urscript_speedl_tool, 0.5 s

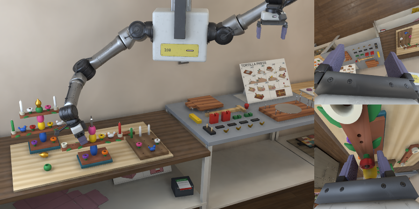R -392 885 1639, 31 94 12, -38 1 92, 47. L 500 318 1548, 0 100 0, -99 0 11, 94. Base. Camera 1037, 0 39 92, 100 0 0

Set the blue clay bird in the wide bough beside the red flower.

speedl(in_tool([-0.033, -0.002, -0.086, 0.00, 0.00, -0.01]), a=5) # right
rq_move(156) # right
speedl(in_tool([0.000, 0.000, 0.000, 0.00, 0.00, 0.00]), a=5) # left
rq_move(0) # left
set_base([0.000, 0.000, 0.000])
